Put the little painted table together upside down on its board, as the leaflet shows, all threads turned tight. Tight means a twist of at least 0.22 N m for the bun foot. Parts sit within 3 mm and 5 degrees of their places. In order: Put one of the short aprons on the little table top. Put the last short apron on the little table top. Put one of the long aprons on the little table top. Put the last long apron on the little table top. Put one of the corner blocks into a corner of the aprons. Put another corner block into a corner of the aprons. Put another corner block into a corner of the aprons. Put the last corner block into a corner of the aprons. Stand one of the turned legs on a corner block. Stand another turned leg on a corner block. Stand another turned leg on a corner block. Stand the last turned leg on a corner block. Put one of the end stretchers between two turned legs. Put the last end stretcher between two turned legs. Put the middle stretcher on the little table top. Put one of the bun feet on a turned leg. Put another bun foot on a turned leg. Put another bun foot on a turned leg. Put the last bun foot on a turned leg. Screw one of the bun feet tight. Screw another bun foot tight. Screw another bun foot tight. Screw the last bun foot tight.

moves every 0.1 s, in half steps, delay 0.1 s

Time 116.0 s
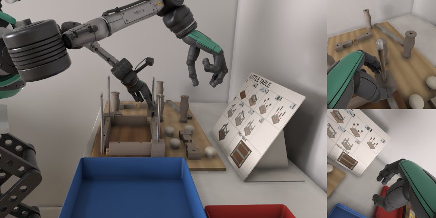C516 R528538455501600500599499513031t515524624i524570625m506570626r490540566l479539559e444515395 L492585560550586502501502400037t518483625i520430626m504431625r490460566l479461560e408520588

L498516501e499524503
L498518501498500501500e499524503
L497516499
L500514500
L500518500
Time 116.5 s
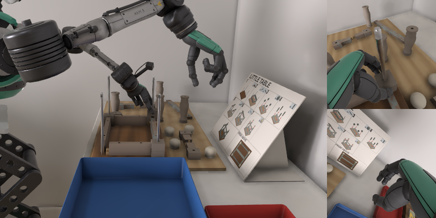C516 R529538455501600500599499513031t515524624i524570625m506570626r490540566l479539559e444515395 L492589560550587501501501400037t518483625i520430626m504431625r490460566l479461560e407525588

L499520498
L499514498
hold
hold
Lt496514499i500490500m500491500
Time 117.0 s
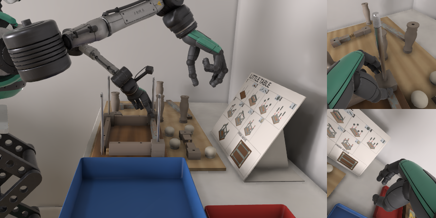C516 R528538455501600500599499513031t515524624i524570625m506570626r490540566l479539559e444515395 L492593560550587501501501400037t518483625i520430626m504431625r490460566l479461560e408527587

Lt495519498i499489500m500492500
Lt495520498i499489500m501492499
L499502498501500502500t495516498i500493500m500491500
Lt496508499i500498500m500494501
hold
